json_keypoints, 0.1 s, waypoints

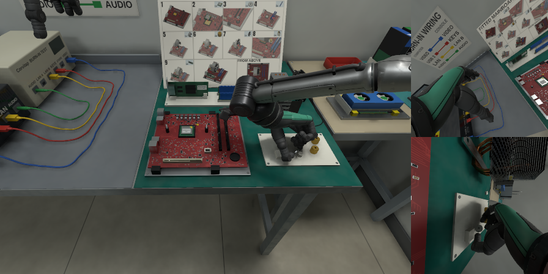R 505 -241 11, -51 -43 -74, 68 -74 -4, 17, tips 17 24 106, 17 69 108, 7 43 74, -10 41 66, -21 39 60. L 572 233 299, 0 0 -100, -100 0 0, 96, tips 15 12 123, 21 -106 124, 4 -106 125, -12 -107 122, -28 -104 102. Base. Camera 190 -2 403, 70 -2 -72, -2 -100 1
{"right": {"points": [567.0, -189.6, 100.3, 492.7, -227.5, 12.1, 517.9, -254.9, 10.5], "thumb": [16.8, 24.1, 106.0], "index": [17.0, 69.5, 107.7], "middle": [6.6, 43.2, 74.0], "ring": [-9.6, 40.5, 66.1], "little": [-21.3, 39.2, 59.7]}, "left": {"points": [571.8, 233.1, 418.6, 513.8, 233.0, 298.6, 629.8, 233.1, 298.5], "thumb": [15.1, 12.0, 123.1], "index": [21.1, -105.7, 124.2], "middle": [4.0, -106.2, 125.3], "ring": [-12.5, -106.9, 121.5], "little": [-28.1, -104.4, 102.2]}, "base": [0.0, 0.0, 0.000]}

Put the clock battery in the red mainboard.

{"right": {"points": [565.0, -191.7, 97.9, 490.6, -229.4, 9.5, 515.9, -256.9, 7.9], "thumb": [17.1, 24.3, 106.4], "index": [16.4, 69.4, 107.8], "middle": [6.6, 43.2, 74.1], "ring": [-9.7, 40.6, 66.2], "little": [-21.5, 39.3, 59.8]}, "left": {"points": [571.7, 233.2, 418.4, 513.7, 233.1, 298.4, 629.7, 233.2, 298.3]}, "base": [0.0, -0.4, 0.000]}
